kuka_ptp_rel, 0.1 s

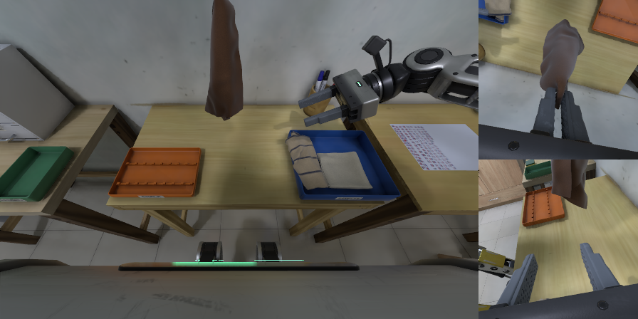R joints 90 69 -100 103 150 -55 -82, 423 -165 188, 0 88 -47, 100 -1 0, 55. L joints 122 11 -88 65 -72 104 -121, 489 35 394, 17 -1 -98, -3 100 -1, 9. Torso joints 335. Base. Head 0 56. Camera 111 0 446, 56 0 -83, 0 -100 0

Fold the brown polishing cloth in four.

L: GRIP(4.9)
